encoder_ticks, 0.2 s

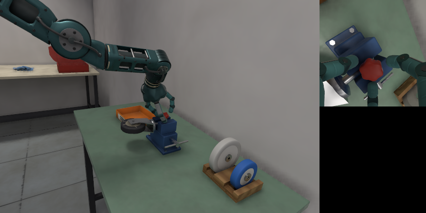R joints 4 49 36 34 -83 45, 691 21 142, 46 -1 -89, 42 -88 23, 50, tips 0 -34 152, 28 16 152, -29 17 152. Torso joints 826. Base. Camera 291 -561 446, 51 78 -36, 85 -52 6
2094,2604,2455,2437,1099,2562,50,0,-34,152,28,16,152,-29,17,152,826,0,0,2048

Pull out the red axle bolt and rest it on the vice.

2093,2599,2472,2433,1083,2568,63,0,-44,153,32,18,152,-36,21,152,826,0,0,2048
